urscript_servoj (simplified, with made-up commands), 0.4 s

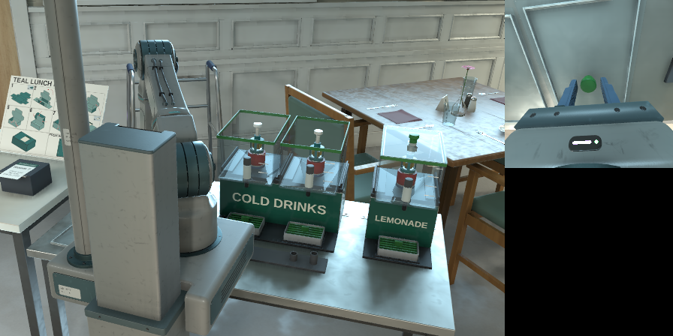R joints -35 62 2 107 -8 11 41, 425 275 736, 0 0 -100, 4 -100 0, 44. Torso joints 597. Base. Camera -857 -427 1620, 87 26 -42, 30 -95 3
servoj([-0.6102, 1.0750, 0.0379, 1.8735, -0.1409, 0.1953, 0.7233])
rq_move(153)
set_torso([0.597])
set_base([0.000, 0.000, 0.0000])

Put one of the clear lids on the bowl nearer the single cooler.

servoj([-0.6123, 1.0831, 0.0362, 1.8705, -0.1402, 0.1878, 0.7239])
rq_move(246)
set_base([0.000, 0.000, 0.0002])
